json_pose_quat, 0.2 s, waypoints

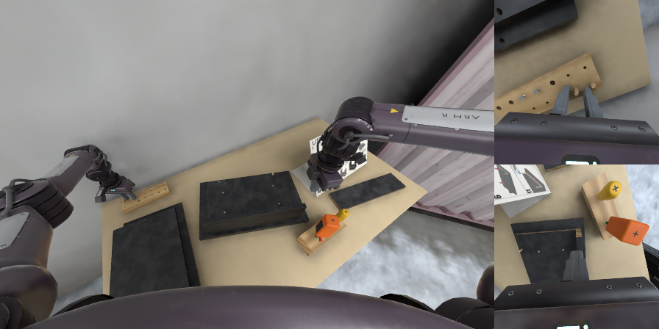R 434 -230 1016, 0 -1 -100, -98 -17 0, 0. L 511 551 808, 0 0 -100, 0 100 0, 24. Base. Head 0 50. Camera 134 1 1502, 64 0 -77, 0 -100 0
{"right": {"position": [0.434, -0.230, 1.016], "rotation": [0.003, 0.766, -0.643, 0.001], "gripper": 0.000}, "left": {"position": [0.511, 0.551, 0.808], "rotation": [0.000, -0.002, 1.000, 0.001], "gripper": 0.024}, "base": [0.000, 0.000, 0.000], "head": [-0.001, 0.871]}

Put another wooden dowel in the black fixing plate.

{"left": {"rotation": [0.000, -0.002, 1.000, 0.000], "gripper": 0.000}}
